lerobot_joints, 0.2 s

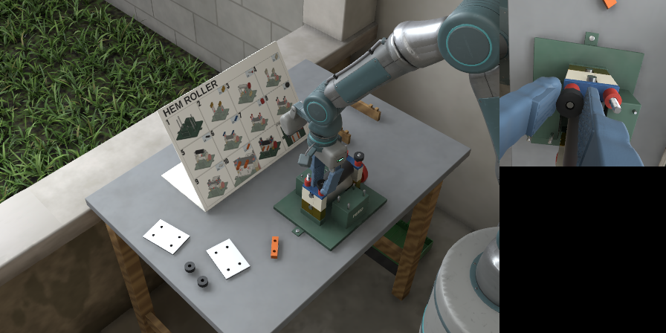R joints -15 24 117 0 38 108, 489 121 154, 2 0 -100, 100 -5 2, 23. Torso joints 193. Base. Camera -177 817 1189, 56 -42 -72, -62 -78 -3
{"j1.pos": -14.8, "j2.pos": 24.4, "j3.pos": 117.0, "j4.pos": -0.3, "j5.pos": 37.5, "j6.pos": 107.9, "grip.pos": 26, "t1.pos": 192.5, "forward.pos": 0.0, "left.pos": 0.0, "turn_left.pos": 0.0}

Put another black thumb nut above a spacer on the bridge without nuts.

{"j1.pos": -14.5, "j2.pos": 24.0, "j3.pos": 117.7, "j4.pos": -1.5, "j5.pos": 37.2, "j6.pos": 139.1, "grip.pos": 0, "t1.pos": 192.6, "forward.pos": -0.1, "left.pos": -0.1, "turn_left.pos": 0.0}
